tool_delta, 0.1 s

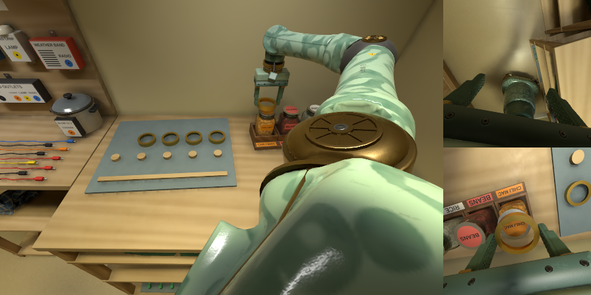R 174 399 654, 1 100 -1, -100 1 -3, 73. L -527 396 58, 3 100 -2, 51 0 86, 110. Base. Head -59 45. Camera 582, 0 70 71, 100 0 0

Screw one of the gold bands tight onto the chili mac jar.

R505498506501493500493 L500500500
